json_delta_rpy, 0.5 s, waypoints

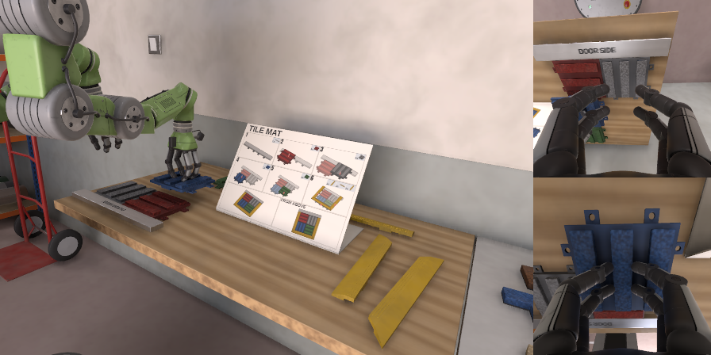R 530 -43 867, -1 0 -100, 2 -100 0, 24, tips 19 -19 147, 18 21 146, -18 21 146, -18 -19 146. L 370 119 965, 19 -5 -98, 7 100 -4, 35, tips 18 26 147, 18 -25 146, -18 -26 146, -18 26 146. Base. Camera -217 -864 1227, 80 52 -31, 56 -82 6

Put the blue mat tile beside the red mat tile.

{"right": {"position": {"x": 49.8, "y": 12.2, "z": -34.0}, "rotation": {"roll": 0.5, "pitch": -1.1, "yaw": -0.5}, "grip": 0.07, "thumb": {"thumb_x": 0.0, "thumb_y": 12.6, "thumb_z": -4.3}, "index": {"index_x": 0.0, "index_y": -17.6, "index_z": -5.9}, "middle": {"middle_x": 0.0, "middle_y": -16.5, "middle_z": -5.7}, "ring": {"ring_x": 0.0, "ring_y": 15.6, "ring_z": -5.7}}, "left": {"position": {"x": -1.2, "y": -0.7, "z": 0.7}, "thumb": {"thumb_x": 0.0, "thumb_y": 0.1, "thumb_z": -0.5}, "index": {"index_x": 0.0, "index_y": -0.3, "index_z": 0.1}, "middle": {"middle_x": 0.0, "middle_y": -0.3, "middle_z": 0.1}, "ring": {"ring_x": 0.0, "ring_y": 0.4, "ring_z": 0.1}}, "base": {"forward": 0.0, "left": 0.2, "turn_left": 0.0}}
